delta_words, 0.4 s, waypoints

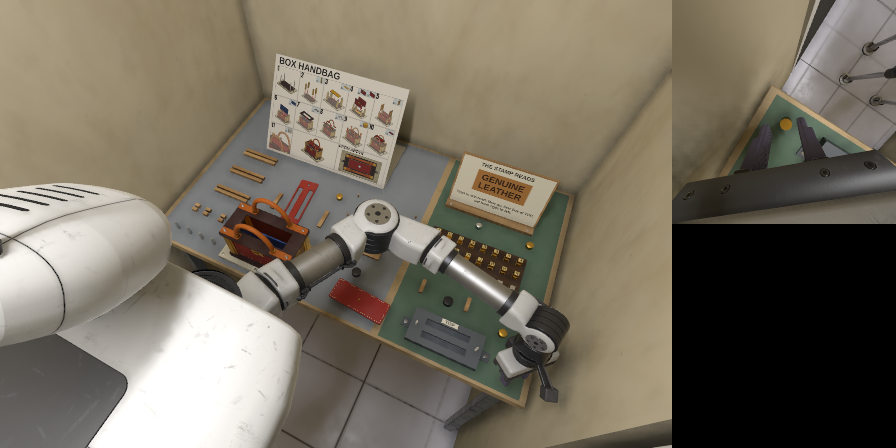R 350 954 210, 4 99 -15, -95 -1 -32, 36. Base. Camera 1007, -4 84 54, 100 4 0

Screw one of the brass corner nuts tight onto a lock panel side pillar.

R left 3 down 39 away 5 tipaway 1 B500500500
